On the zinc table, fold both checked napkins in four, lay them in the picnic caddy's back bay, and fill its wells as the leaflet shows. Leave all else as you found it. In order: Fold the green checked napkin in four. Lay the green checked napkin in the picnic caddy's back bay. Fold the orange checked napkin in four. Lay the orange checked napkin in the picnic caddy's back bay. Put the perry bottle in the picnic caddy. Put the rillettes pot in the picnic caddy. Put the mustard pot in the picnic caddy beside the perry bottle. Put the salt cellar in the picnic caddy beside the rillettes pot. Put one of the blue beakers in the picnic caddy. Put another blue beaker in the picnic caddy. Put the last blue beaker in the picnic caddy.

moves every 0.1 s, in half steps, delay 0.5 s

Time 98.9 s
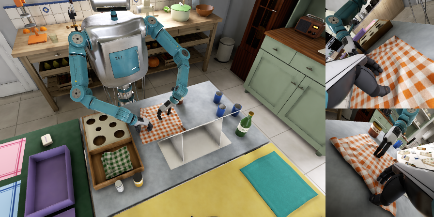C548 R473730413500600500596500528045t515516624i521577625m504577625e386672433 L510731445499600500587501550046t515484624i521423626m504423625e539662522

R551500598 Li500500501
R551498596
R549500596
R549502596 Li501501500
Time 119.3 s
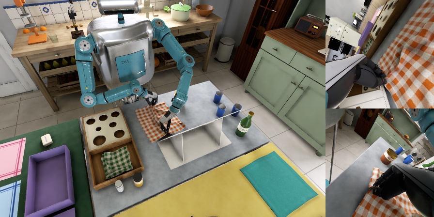C548 R488722467498600504596501527000t515535624i523548625m504548626e398686439 L513722411512596474587503549000t516461625i522448626m505453625e545660500

hold
R505490503502500500500 L507490504
R519472508504500501500 L519472508498500500500
R533448516507500504500 L532448514496500499500
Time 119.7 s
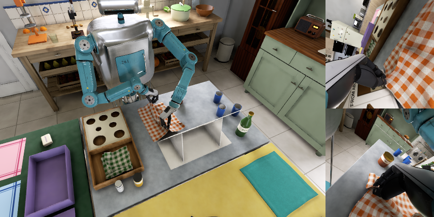C548 R489717467497600506596501527000t515535624i523548625m504548626e400685437 L514717411515594468587503549000t515461625i521449626m504453626e549659503

R544430521511500505500 L544428521496500499500
R552418524513500505500 L552414524494500499500e545456537
R555414527513500505500 L554410525494502499500m500503499e544452539
R530434519513500505500 L531432517494502499500t501489496i499508497m500503498
R489474504511500505500 L489472504496500499500t501488496i499509497
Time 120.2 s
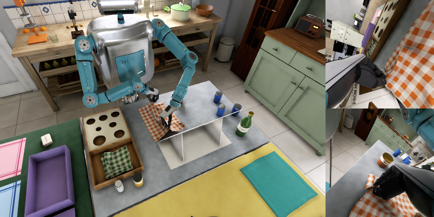C548 R491713468496600508596501527000t515535624i523548625m504548626e406684437 L516713413515593467587503549000t515462625i521449626m504453626e553656506

R451514489507500504500 L451512489498500500500t501489496i499508497
R432544482 L431542480t501491497i500507497m500502499
R427558477 L425558478i500506498
R425562476 L425562478
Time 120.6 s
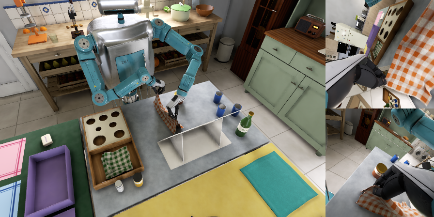C548 R501698473493598516596502527000t515535624i523548625m504548626e419680437 L525698417516592463587504549000t515462625i521449626m504453626e560649512

R425562476498500500500 L427562477t500489497
R429562479494500499500 L429562477502500500500t500488497i499507498m500502499
R435560481491500496500 L433560478504500501500t501487496i499508497m501503499
R439558482487498495500 L439558480505500503500t501486495i498509496m501504498
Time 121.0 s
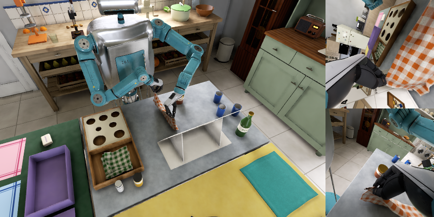C548 R493698472491597522596503527000t515535624i523548625m504548626e413681436 L518698415516591462587505548000t515463625i521450625m504454625e558651510

R442556482485500494500 L443556479505500503500t501485495i498511496
R444556483483500494500 L447554479505500503500t501484494
R450550484487500495500 L453548483
R460540487 L460540485502500500500
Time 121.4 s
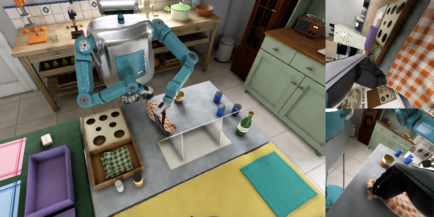C548 R476713467492598519596503527000t515535624i523548625m504548626e387684436 L501712410516591463587504548000t515462625i522449626m504454625e546660500

R476528490498500500500 L476528490
R489514493 L489514495t501488496i499508497m500503498
Lt500491498i499506498m500502499
R500500500 Lt500491497
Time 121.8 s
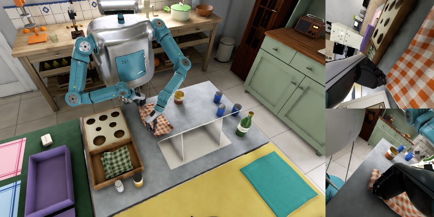C548 R466724463496599509596502527000t515535624i523548625m504548626e375683438 L491723406514593466587504549000t515461625i522449626m505454625e537664495

hold
hold
hold
hold
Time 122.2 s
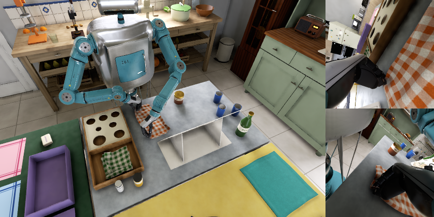C548 R460730461497600506596501527000t515535624i523548625m504548626e368681440 L485729404514593467587504549000t516462625i522449626m504454625e530666492

hold
Rt501511497i498496498m500499498 Lt500495498i499502499m500498500
Rt501500499i499508501m500510500 Lt500504499i500490501m499489500
Rt501492500i500517501m500516501 Lt500511499i500484500m500484500
Rt500489500i499518500m501518500 Lt500512500i500483501m500482500
Rt500490501 Li500487499
Li500494499m500493500
Ri500502500m500502500
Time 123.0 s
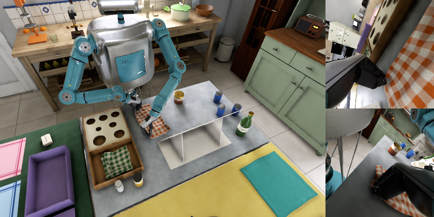C548 R460730461497600506596502527000t515535624i522549625m504548626e368681440 L485729404514593467587504549000t515462625i522450626m504453625e530666492

hold
hold
Rt500501500
hold
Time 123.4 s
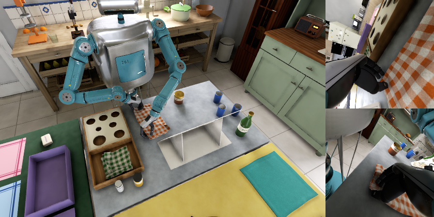C548 R460730461497600506596502527024t515527624i521567625m504566625e368681440 L485729404514593467587504549024t515473625i521434626m504435625e530666492

hold
R500476500t500496500i500504500m500505500 L500474500t500503500i500496500m500496500
R500450498500502500500t500492500i500507500m500508500 L501450502500498500500t500507500i500492500m500492500e525476500
R503432486498512500500t500493500 L513432515503488503500
R508432473498522500500i500504500 L522432530506478508500
R511448463498530500500 L529448542508472510500
R512470460498534500500 L532470547508468510500
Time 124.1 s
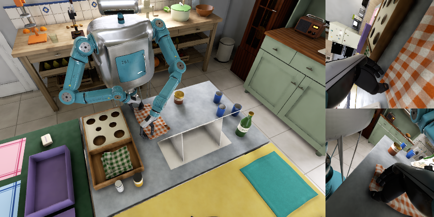C548 R460729461496600506596502527028t515525625i521568625m504568625e368681439 L485729404514593467587504549029t515475625i521432626m504432625e531666492

R512484460498534501500 L534482547510464511500
R512486458498534501500 L534486549509464512500
R512486458496536499500 L534486547509464512500
R512488460496536499500 L534488547510466511500
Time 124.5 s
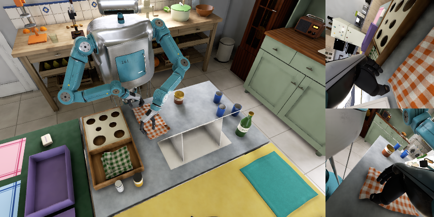C548 R461717458498600506598501519042t515518625i521575625m504576625e368679437 L487717407514594470583505556042t515481625i521424626m504424625e538662494

R512488460496536501500 L534488547510466511500
R514488458498536501500 L534488547510464511500
R514486458498536500500 L536488547510464511500
R512486458496534499500 L536486549510466511500
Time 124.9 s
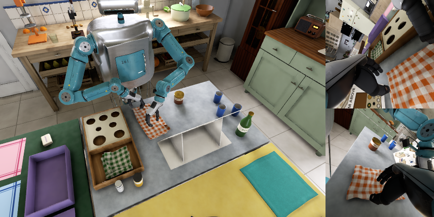C548 R463712448499600505600502491043t515518625i521576625m504576625e370681438 L495711419512597481564507577043t515482625i521424626m504424625e547665507

R512486458496534501500 L534486549510466511500
R511488462496532501500 L533488545510468511500
R509490469498526500500 L527490535508474508500
R507492477498520500500 L518494527505482505500
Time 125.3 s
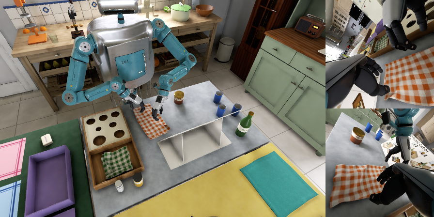C548 R466709439500600503594502465043t515518625i521576625m504576625e375683439 L502708429508599490541506591043t515482625i521424626m504424625e551667516

R503496486 L509498514503490503500
hold
L500498500
R500500502500500500500
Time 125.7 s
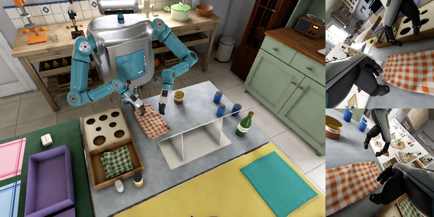C548 R468707431500600501584501446043t515518625i521576625m504576625e380685440 L508706439502600497520502598043t515482625i521424626m504424625e554667523

L500500500
R501510502 L494508501500498500500
R505528505 L479518501500494500500
R506552510500498500500 L461532501500488500500
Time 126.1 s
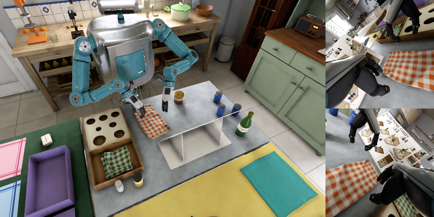C548 R469706428500600500579500438043t515518625i521576625m504576625e382685440 L511705442500600500511500599043t515482625i521424626m504424625e555667526

R509570512500496500500 L447544500500484500500e465536484
R507578512 L438554502500482500500
R506574510500498500500 L434558501498482500500
R503562507 L442558501498484500500
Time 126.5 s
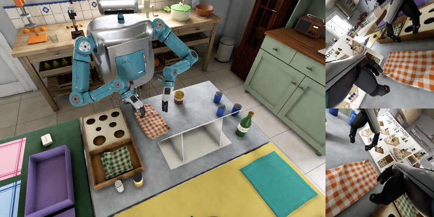C548 R469707428500600500579500438043t515518625i521576625m504576625e382686441 L510706442500600500510500599043t515482625i521424626m504424625e554668526

R501548502 L461556501500488500500
R500532500 L479552501500494500500
R500514500 L494544501
L498530500
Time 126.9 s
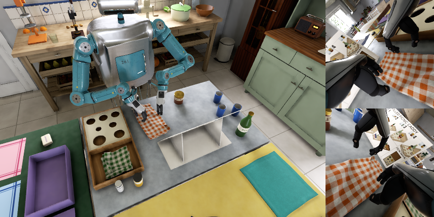C548 R471720430500600500580500440043t515518625i521576625m504576625e380688445 L500714443500600500500500600043t515482625i521424626m504424625e547674523

L500514500
L500504500
hold
hold
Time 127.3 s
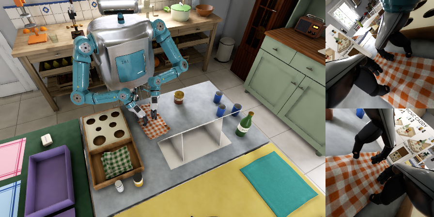C548 R471730431499600500580501440043t515518625i521576625m504576625e379689448 L491726443500600500491500600043t515482625i521424626m504424625e538682523

Rm499500500 L500502500
R500504500 L500504500
R500506500 L500506500
L500508500
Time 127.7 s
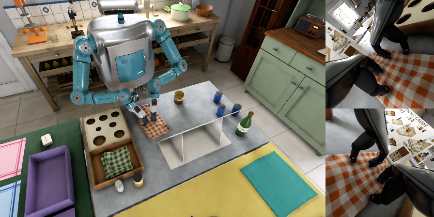C548 R471731431500600500580500440043t515518625i521576625m504576625e379689448 L491730443500600499491501600043t515482625i521424626m504424625e537683524

hold
hold
Rm501500501 L502508500
Rt500503500i500498501m501498501 Lt501495500i500503500m500503500
Rt500505500i500495500m500495500 Lt501493500i500505500m500505500
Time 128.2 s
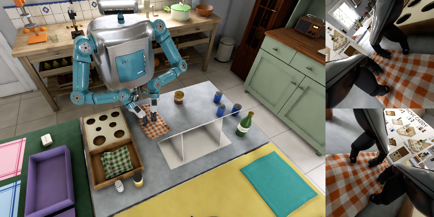C548 R471731431500600500580500440043t515518624i521576625m504576625e379689448 L491730443500600499491501600043t514482625i521424626m504424625e537683524

Rt500505500i500495500m500495500 Li500505500
Rt500505500i500494500m500494500 Lt501494500i500506500m500505500
Rt500504500i500495500m500495500 Lt500495500i500506500m500505500
R498508500t500505500i500494500m500495500 L502506500t500495500i500506500m500505500
Rt500505500i500494500m500495500 Lt500495500i500506500m500505500
Rt500505500i500494500m500495500 L502508500t501494500i500506500m500505500
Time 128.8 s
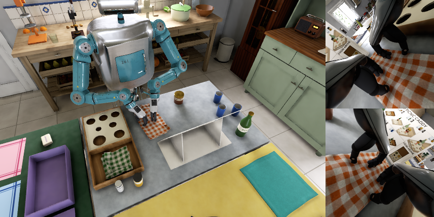C548 R471731431500600500580500440036t515521625i521572626m504572625e379689448 L491730443500600500491500600035t515478625i521428626m504428625e537683524

R498506500t500505500i500494500m500495500 Lt501494500i500507500m500505500
Rt500505500i500493500m500495500 Lt501495499i499507499m500505500
Rt500505500i500493500m500495500 Lt500495500i499508499m500505500
R496508499t500505500i500492499m500494500 Lt500495500i499508499m500505500
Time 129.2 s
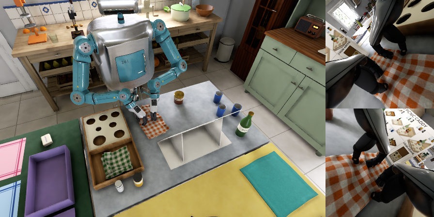C548 R471731431500600500580500440027t515525625i521567626m504566625e379689448 L491730443500600499491501600026t514474625i521434626m504433625e537683524

Rt500505500i500496499m500494500 Li500505499m500505500
Rt500506500m500494500 Lt500495500i500501499m500505500
Rt500506499m500494499 Lt500495500m500505500
Rt500506499m500494499 Lt500495500m500506500
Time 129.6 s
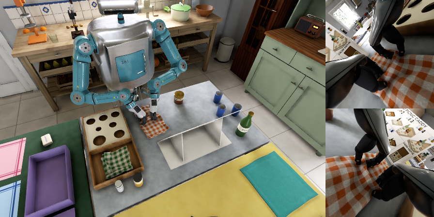C548 R472730431501600500580499440014t515532625i522561627m504559626e379689448 L491730442499600499492501600013t515467624i521440626m504440625e537683524

Rt500506500m500494500 Lt500494500m500506500
Rt500502499i499498499m500499499 L503510503t500493499m500501499
Rt500508497i499494498m500497498 L503510503t500495498i500501499m500502498
Rt501513495i499490497m500495497 Lt501490497i499505499m500505498
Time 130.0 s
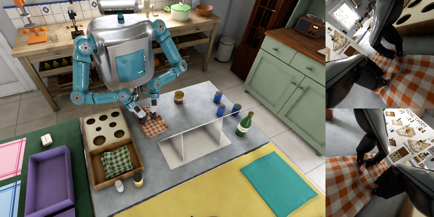C548 R471731432500600500580500440004t515537625i522558626m504553626e379689448 L491730443499600499491501600004t515462625i521442625m504445626e537683524

Rt501516495i499488497m501493498 Lt501486495i499508498m500507498
L503508503t501485494i499509497m500507497
hold
Rm500493497
